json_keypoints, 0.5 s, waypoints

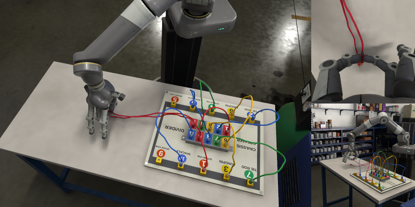R 437 -480 89, 6 9 -99, 82 -58 0, 4, tips 0 -17 158, 30 102 173, 0 10 161, -30 101 173. Base. Camera 986 -405 919, -55 12 -83, 22 98 0
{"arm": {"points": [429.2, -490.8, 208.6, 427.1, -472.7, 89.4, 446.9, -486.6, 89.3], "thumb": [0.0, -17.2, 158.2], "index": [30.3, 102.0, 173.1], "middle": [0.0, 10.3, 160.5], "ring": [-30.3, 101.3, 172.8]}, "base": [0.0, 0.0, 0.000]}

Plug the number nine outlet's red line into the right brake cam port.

{"arm": {"points": [442.7, -523.7, 278.8, 481.0, -451.6, 190.2, 497.4, -463.1, 190.3], "thumb": [0.0, -3.1, 149.1], "index": [30.3, 99.7, 174.3], "middle": [0.0, -11.7, 145.5], "ring": [-30.3, 99.6, 173.5]}}
